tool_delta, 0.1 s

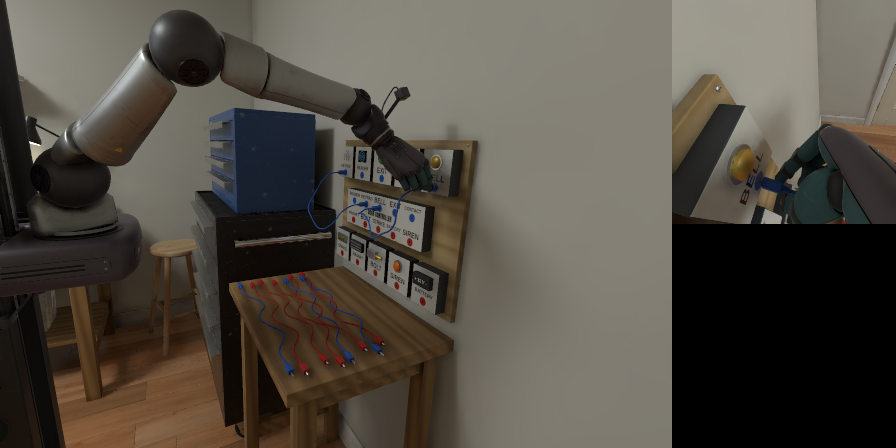R 207 79 767, 53 71 47, 44 24 -86, 0, tips 6 38 123, 16 57 127, 6 44 68, -10 41 60, -22 41 55. Base. Camera 456, 1 23 97, 100 -4 0

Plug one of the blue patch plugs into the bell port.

R504496506501501499500t510515495i504478492m500500499r500501498l500500500 B500500500
